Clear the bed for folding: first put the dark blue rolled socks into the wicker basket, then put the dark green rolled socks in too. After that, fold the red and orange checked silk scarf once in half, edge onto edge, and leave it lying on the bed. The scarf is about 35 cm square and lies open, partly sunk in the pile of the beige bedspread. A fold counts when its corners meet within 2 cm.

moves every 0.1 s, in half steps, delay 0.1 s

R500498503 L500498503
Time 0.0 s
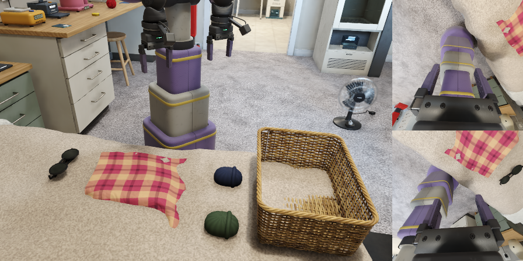C531 R479576452500600500418500443068e430513474 L526578489500600500418500443068e525531546

R510492496500494500500 L516498510
R525484483500486500500 L541500523
R542476472497478500500 L564500534
R552468463497472500500 L581500541
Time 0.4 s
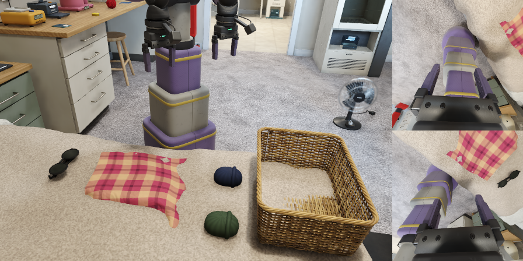C531 R484573448500600499424500435068e434514471 L534578494500600500418500443068e529531550

R557466462500468500500 L587500546
R557464459499466498500 L590500546
R557464459497468500500 L586498545
R557464459497468500500 L580498544
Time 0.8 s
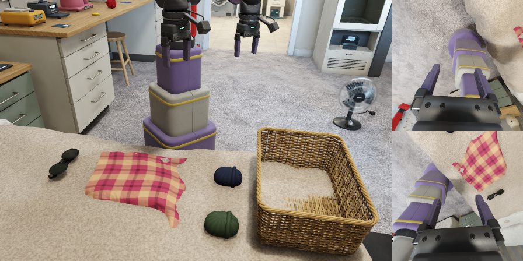C531 R497566438500600499442499418068e446513464 L554578503500600500418500443068e539530557

R558466457497466500500 L568500536
R557466459497468500500 L550500528
R557464459499468498500 L531498518
R557464459499468498500
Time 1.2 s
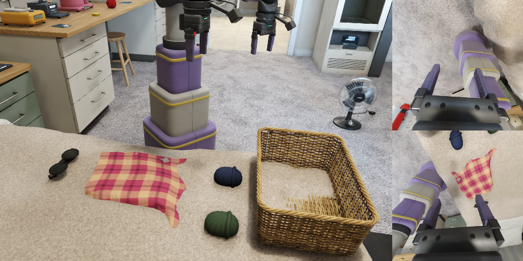C531 R510558428501600498465499406068e460509458 L565578509500600500418500443068e545527561

R554466459497468500500
R550468463497470500500
R540472470499476498500
R530480480499482498500
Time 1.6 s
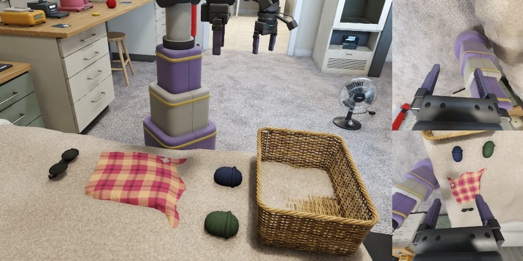C531 R521552420501600498486498401068e475501454 L566578509500600500418500443068e545527561

R518486487499490498500
hold
R497498503499500498500
hold
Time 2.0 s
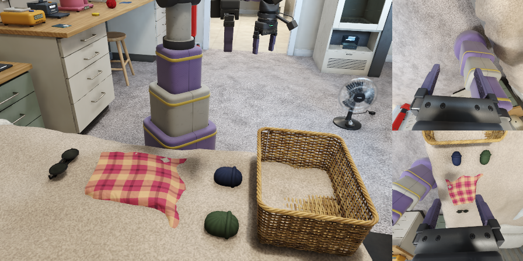C531 R524550418502600498491498400068e478499454 L566578509500600500418500443068e545527561

hold
hold
R498498504
R497498505 L498498504
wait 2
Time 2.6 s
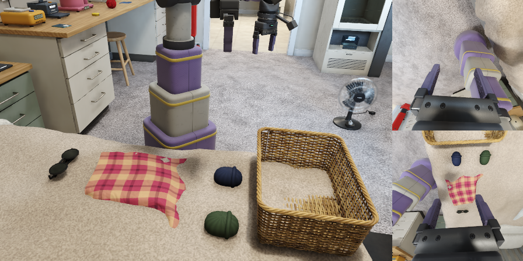C531 R523550418502600498491498400068e478499454 L566578509500600500418500443068e545527562

hold
R497496503 L498500501
Re503502497 L498506501e503506495
Re502508496 L498512501e503514495
Re500512494 L498516501e503520495
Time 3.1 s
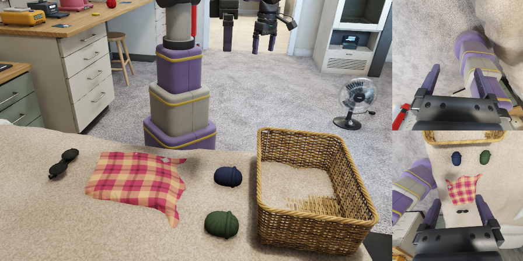C531 R523550418502600497491498400068e477500454 L565580509500600500418500443068e545529562

R498496504e499516493 L498522501e503524495
Re499520493 L498528501e503530495
R497496503e501522492 L498532501e502534496
Re501524492 L498534501e502538496
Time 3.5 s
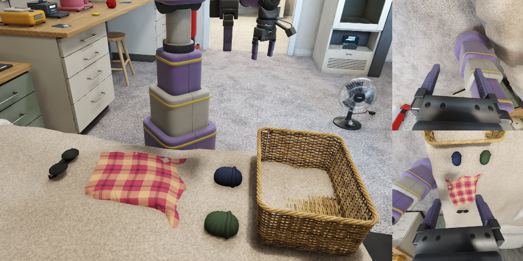C531 R523550418502600497491498400068e476503453 L565585509500600500418500443068e545533562

Re502526490 L498538501e502540496
Re503526492 L498538501e503542495
Re505526490 L498538501e503542495
Re505524490 L500538503e502542496
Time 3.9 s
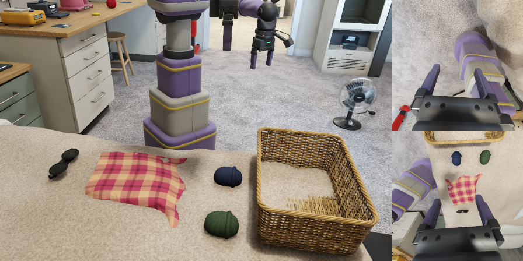C531 R523550418502600497491498400068e475511450 L565594509500600500418500443068e545544562

Re506522492 L500538503e502540496
Re508522493 L498534501e503536495
Re508520493 L498532501e503534495
R500500503e508516493 L498528501e503530495
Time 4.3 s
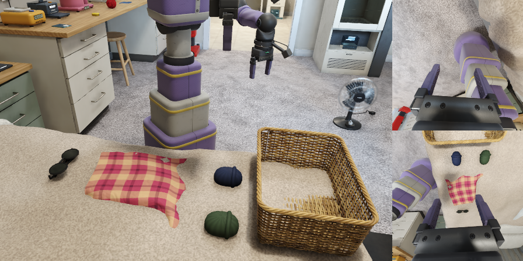C531 R523550418502600497491498400068e475517448 L566603509500600500418500443068e545553562

Re506512495 L498522501e503524495
R497502503e506510498 L498516501e502518496
Re506506498 L498510501e502512496
L498506501
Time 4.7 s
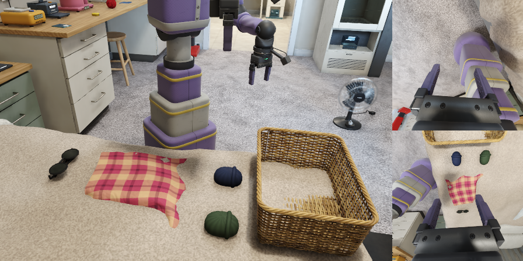C531 R523550418502600497491498400068e476519447 L566607509500600500418500443068e545556562

hold
hold
hold
R498502504 L498502501
R498508504e503504497 L498508501e502510496
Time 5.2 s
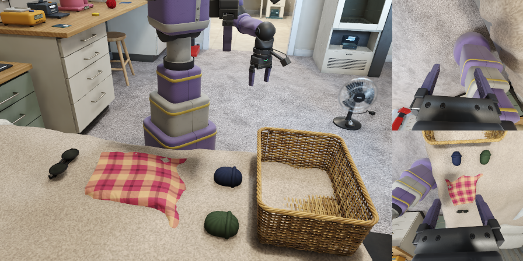C531 R523550418502600498491498400068e476519447 L565608509500600500418500443068e545557562

R498516501e500508494 L498516501e505520496
R498524501e499516493 L500522503e505526496
R498530501e499524493 L500530503e505532496
R497538503e499530493 L498538501e505538496
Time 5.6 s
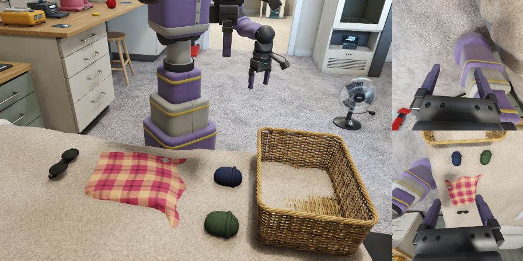C531 R523555418502600498491498400068e475523446 L566612509500600500418500443068e546562562

R497544503e498534494 L498544501e503540495
R497548503e499536493 L498546501e503540495
R500544503e500536494 L498544501e503540495
R497538503e502536493 L500540503e503540495
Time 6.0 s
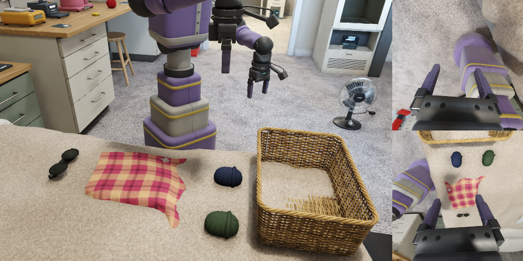C531 R523565418502600498491498400068e473532444 L565623509500600500418500443068e546571562

R497538503e503538495 L500538503e503540495
R498538501e505538496 L498538501e503540495
R498540501e503538495 L498538501e503540495
R498538504e503536495 L498536501500500500500e505540496
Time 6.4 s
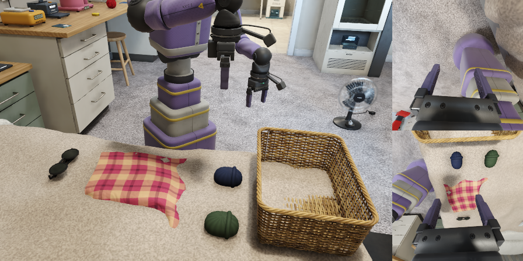C531 R523574418502600498491498400068e472541443 L565632509500600500418500443068e546580562

R498538504e503538495 L498540501e505540496
R498538501e503536495 L498540501e503540495
R498536501e503534492 L498536501e503540495
R497538503e502536493 L498538501e505540496
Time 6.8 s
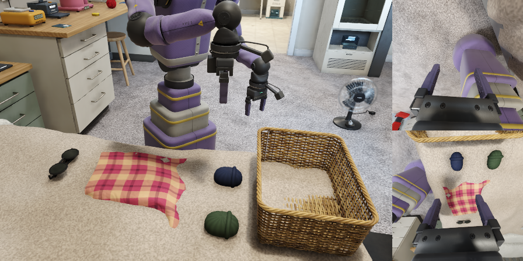C531 R523582418502600498491498400068e472547442 L565640509500600501418500443068e546586562

R497540503e502538493 L500540503e505540496
R500538503e505536493 L498538501e503540495
R500536503e505534493 L498536501e503540495
R497536503e503536492 L498536501e505540496
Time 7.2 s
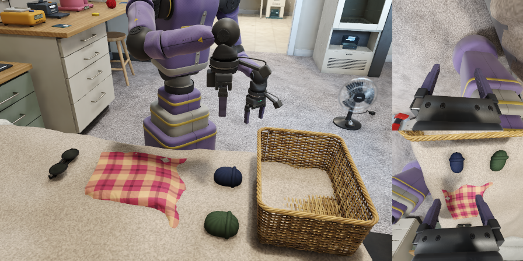C531 R523592418502600497491498400068e471557440 L565650509500600501418500443068e547597562

R497540503501500502500e502540493 L498540501e505540496
R498538501e505540493 L498538501e503540495
R498538501e503540495 L501538502e503540495
R500538503e502540493 L500538503e505540496
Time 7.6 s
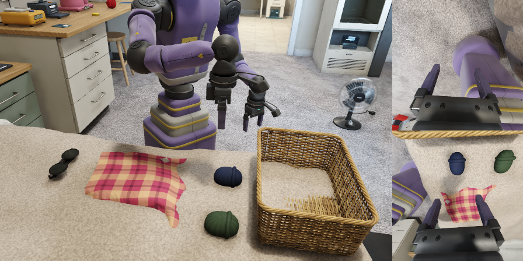C531 R523601418502600498491498400068e471566438 L565658509500600500418500443068e547606562

R500538503e502540493 L498538501e505540496
R498538501e501538492 L498540501e503540495
R498538501e501538492 L500538500500500500500e503540495
R497540503e501538492 L498540501e505540496
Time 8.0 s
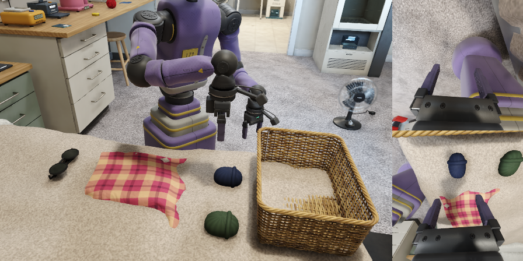C531 R523610418501600498491498400068e470575436 L565667510500600501418500443068e548614562

R497540503e501538492 L498540501e505540496
R498538501e502540493 L498538501e505540496
R500538503e503542492 L501538502e505540496
R500538503e502544493 L501538502e505540496
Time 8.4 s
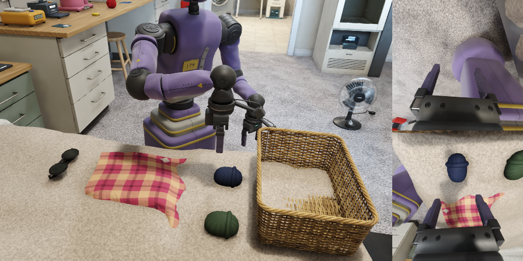C531 R523619418502600498491498400068e469584434 L565676510500600501418500443068e548623563

R498536501499500498500e501540492 L500538500e505540496
R498532501e499534490 L500534500e505540496
R498526501e501528489 L498526501e506538498
R498518501e503522492 L498520501e504528499
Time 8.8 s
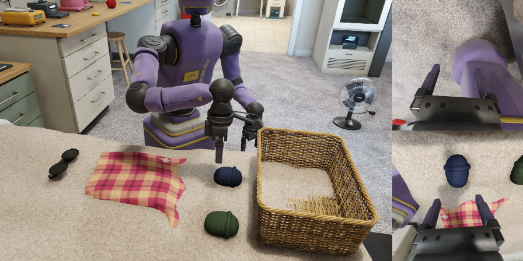C531 R523627418502600497491498400068e468591432 L565684509500600501418500443068e549631563

R498510501e505514496 L500512500e503516497
R500502503
hold
hold
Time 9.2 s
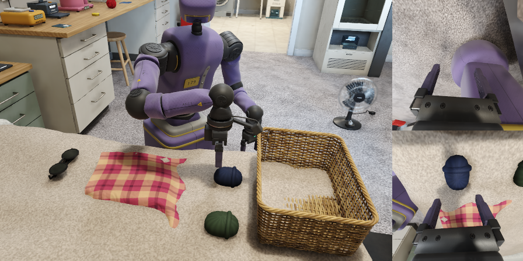C531 R523629418502600497491498400068e468593431 L565686509500600501418500443068e549633563

hold
R513508500501502502500
R529516496503504503500
R531516497503504503500
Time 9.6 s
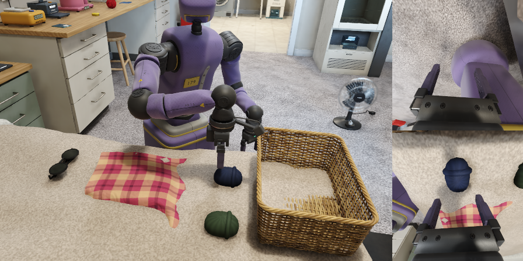C531 R526631418501600499489499401068e472593432 L565687509500600501418500443068e549633563

R524510498
R513504500500502500500
hold
R498500501500500500500
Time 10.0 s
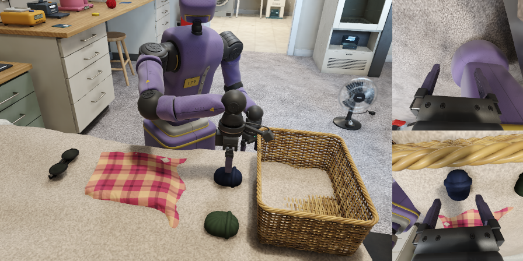C531 R530632417500600499488499401068e476594432 L565687509500600501418500443068e549633563

hold
R498502501
R498512501e504512499 L498510501e504510499
R498528501501500502500e506530495 L498528501e506526498
R498542501e505544493 L498540501e507538496
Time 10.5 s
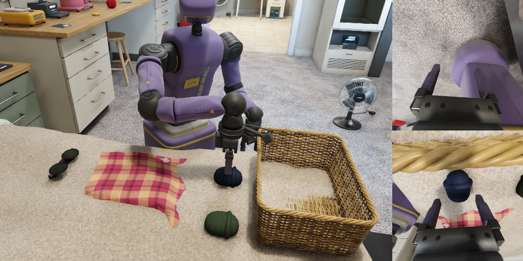C531 R530636417499600500488500401068e477597432 L565690510500600501418500443068e550636563

R498546501e503550492 L498544501e507540496
R498538501e501546492 L498540501e507538496
R500526503e502538490 L500528500e509534498
R500508503499500498500e503520495 L502512499
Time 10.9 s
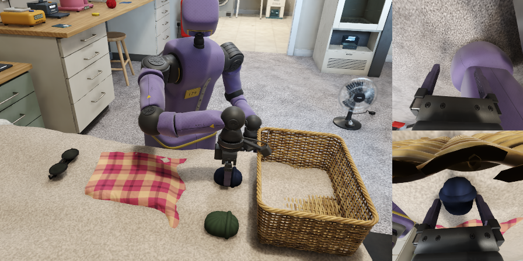C531 R530645417499600500488500401068e476607429 L565699509500600501418500443068e551644563

R498498501
hold
hold
hold
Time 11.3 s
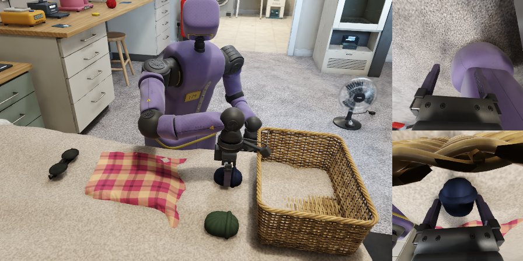C531 R530644417500600500488500401068e476607429 L565699509500600501418500443068e551644563

R498500501500500500460
R498500501500500500460
R498498501500500500460
R500498503500500500460
R500500503500500500490
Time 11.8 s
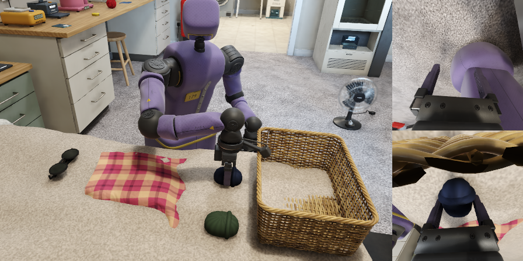C531 R530644417500600500488500401051e476607429 L565699509500600501418500443068e551644563

R498500501500500500490
R498498501500500500490
R498498501500500500490
R498500501500500500490
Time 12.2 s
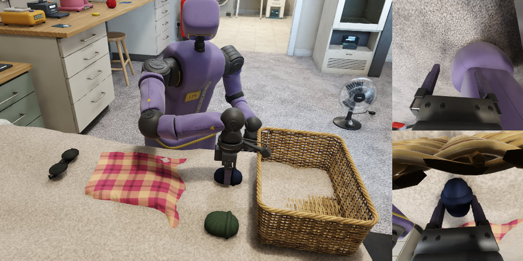C531 R530644417500600500488500401045e476607429 L565699509500600501418500443068e551644563

R498500501500500500490
R498498501500500500490
R498498501500500500490
R498500501499500498490
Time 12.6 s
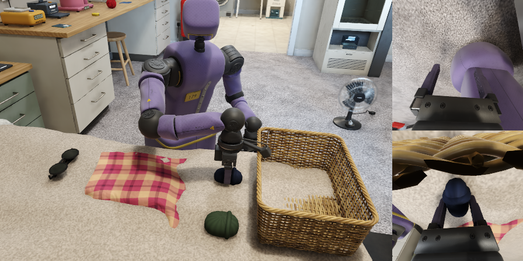C531 R530644417500600500488500401041e476607429 L565699509500600501418500443068e551644563

R497500503499500498490
R497500503500500500490
R498488501500496500490
R498462501499486498500e506474495
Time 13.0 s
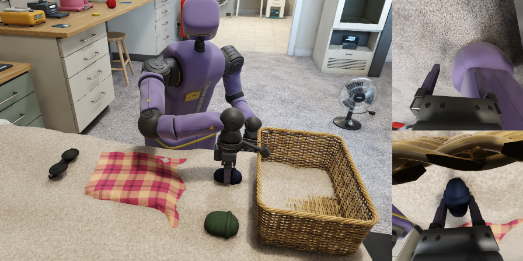C531 R530644417500600499489499401040e476607429 L565699509500600501418500443068e551644563

R498436501497476500500e503450492
R501416502496470498500e503432492
R501408502497468497500e502424496
R498404501497466497500e504420502
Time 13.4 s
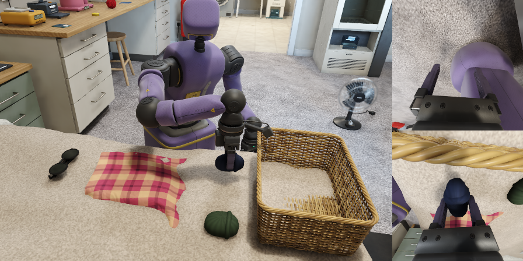C531 R530627417502600497511497401040e476593428 L565699509500600501418500443068e551644563

R501408502496466498500e511430506
R507418502496466498500e513442509
R515434503496466498500e522456510
R526450506493466498500e529466512
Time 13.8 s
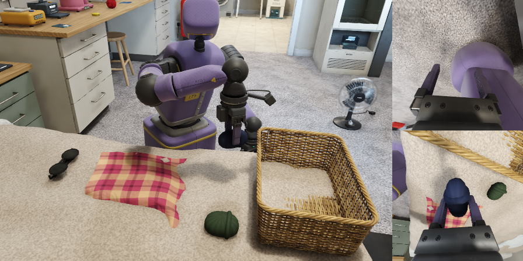C531 R532609417504600495536494407040e478579430 L565699509500600501418500443068e551644563

R535466510492466497500e532472512
R543480510492466497500e537482513
R548490509493466495500e542490512
R552496511493466495500
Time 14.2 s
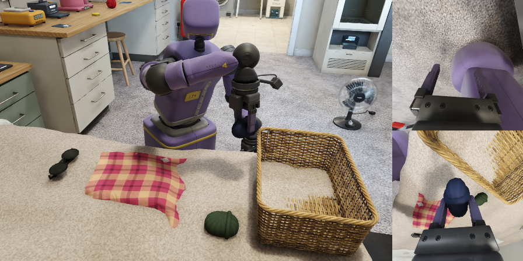C531 R542604419508599491560488421040e485574432 L565699509500600501418500443068e551644563

R554500511490468495500 L498498501499500498500
R556502513490468495500
R556502513493466495500
R556502513492466497500
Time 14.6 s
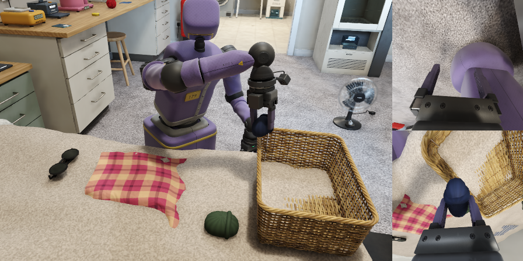C531 R554604421514598488577482439040e495574436 L565699509500600500418500443068e551644563

R554504511490466495500
R554508511493466495500
R552522511495466497500
R546542510494468500500
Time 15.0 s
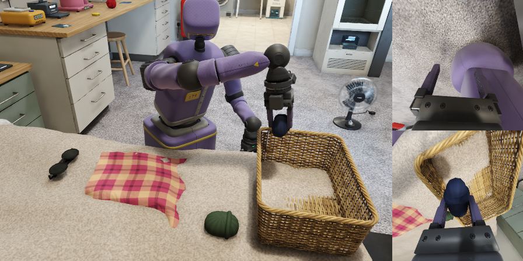C531 R567606423519597487590478463040e505576441 L565699509500600500418500443068e551644563

R533566508498472504500
R517586504501480507500
R503596503502488509500
R496592501504490510500
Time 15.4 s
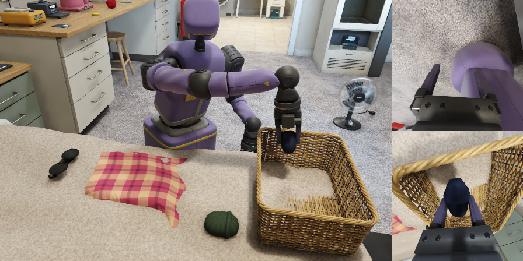C531 R573624424516598490596483478040e511585442 L565699509500600500418500443068e551644563

R496578501505492509500
R497558503502494506500
R497542503
R494532502501500502500
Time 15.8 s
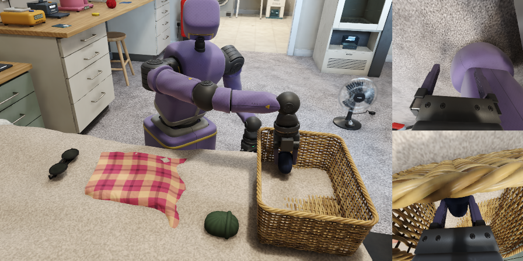C531 R573639424511599493598488483040e513593444 L565699509500600500418500443068e551644563

R494522502
hold
hold
R494498502
